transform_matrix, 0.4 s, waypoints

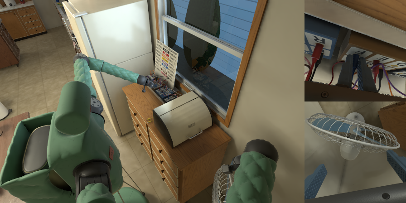R 622 -393 428, 0 0 -100, 0 100 0, 110. L 614 744 69, 67 26 -70, -37 93 -1, 10. Base. Camera 280 -584 1142, 15 72 -68, 95 -29 -9
right matrix: -1.000 -0.001 -0.003 0.622 -0.001 1.000 0.000 -0.393 0.003 0.000 -1.000 0.428; gripper: 0.110
left matrix: -0.644 -0.375 0.667 0.614 -0.265 0.927 0.265 0.744 -0.718 -0.007 -0.696 0.069; gripper: 0.010
base: 0.000 0.000 0.000

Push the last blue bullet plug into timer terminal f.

right matrix: -1.000 -0.001 -0.001 0.622 -0.001 1.000 0.001 -0.394 0.001 0.001 -1.000 0.429
left matrix: -0.645 -0.374 0.666 0.615 -0.265 0.927 0.265 0.745 -0.717 -0.005 -0.697 0.069; gripper: 0.024
